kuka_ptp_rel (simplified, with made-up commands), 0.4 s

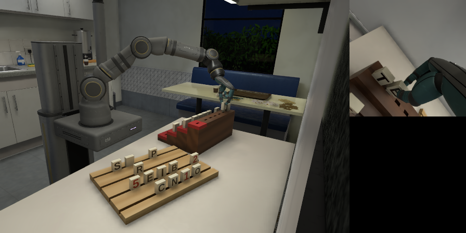R joints -49 44 -10 59 -31 64 57, 537 317 1020, -2 -20 -98, 99 -13 1, 3, tips 13 28 104, 13 49 105, 6 37 54. Torso joints 550. Base. Camera 842 -627 1274, -48 81 -32, 85 52 4

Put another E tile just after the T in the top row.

PTP_REL {A1 -0.15, A2 0.01, A3 -0.08, A4 0.65, A5 -0.13, A6 -0.52, A7 0.45}
GRIP(0.0)
SET_thumb({thumb_x 0.1, thumb_y -0.3, thumb_z 0.0})
